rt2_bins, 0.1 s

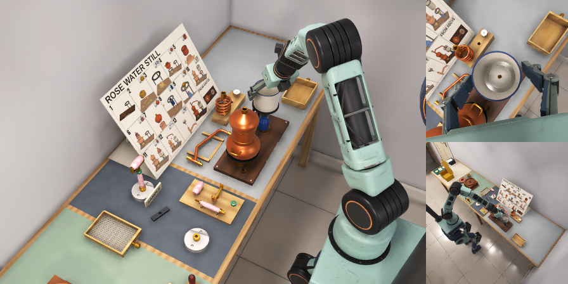R 462 -433 194, 36 -32 -88, -66 -75 0, 109. Base. Camera 81 645 1167, 33 -59 -74, -88 -47 -1

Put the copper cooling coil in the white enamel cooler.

0 128 128 129 128 128 128 54 128 128 128
